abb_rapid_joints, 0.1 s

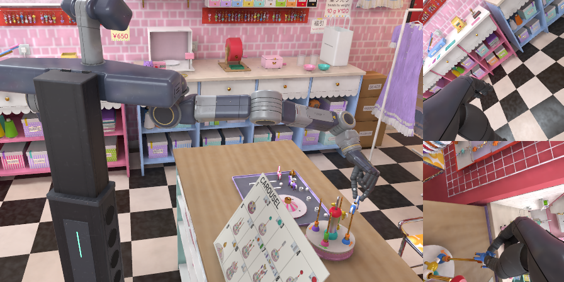R joints 90 95 -125 35 72 -79 59, 84 -822 207, -47 18 -87, -45 -89 6, 0, tips 16 37 124, 17 56 126, 7 45 63, -10 43 56, -22 42 50. L joints 21 27 11 122 1 -113 -9, 410 368 220, 0 0 -100, -92 -39 1, 96, tips 15 12 123, 21 -106 124, 4 -106 125, -13 -107 122, -28 -104 102. Torso joints 617. Base. Camera -947 -539 858, 88 16 -44, 19 -98 3
T_ROB_R: MoveAbsJ [89.9,95.2,-125.3,35.2,72.2,-78.7,59.2], vmax, fine, tool0;
T_ROB_R: g_MoveTo 0.0;
T_ROB_R: Set_thumb [15.9,37.0,124.2];
T_ROB_R: Set_index [16.8,56.0,125.8];
T_ROB_R: Set_middle [6.6,44.7,62.5];
T_ROB_R: Set_ring [-9.9,43.2,55.5];
T_ROB_R: Set_little [-21.7,41.6,50.5];
T_ROB_L: MoveAbsJ [20.9,27.2,11.0,122.2,0.8,-112.6,-8.7], vmax, fine, tool0;
T_ROB_L: g_MoveTo 96.0;
T_ROB_L: Set_thumb [15.0,12.0,123.1];
T_ROB_L: Set_index [21.1,-105.7,124.2];
T_ROB_L: Set_middle [4.0,-106.2,125.3];
T_ROB_L: Set_ring [-12.6,-106.9,121.5];
T_ROB_L: Set_little [-28.2,-104.4,102.2];
Set_torso [616.6];
Set_base [0.0,0.0,0.0];

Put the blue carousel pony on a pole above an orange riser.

T_ROB_R: MoveAbsJ [90.0,94.8,-125.3,35.4,71.9,-78.5,59.7], vmax, fine, tool0;
T_ROB_R: g_MoveTo 0.4;
T_ROB_R: Set_thumb [17.4,47.9,120.9];
T_ROB_R: Set_index [18.3,44.5,121.8];
T_ROB_R: Set_middle [6.5,44.4,63.3];
T_ROB_R: Set_ring [-10.2,42.7,55.6];
T_ROB_R: Set_little [-21.3,41.6,50.4];
Set_base [-0.2,-0.1,0.0];
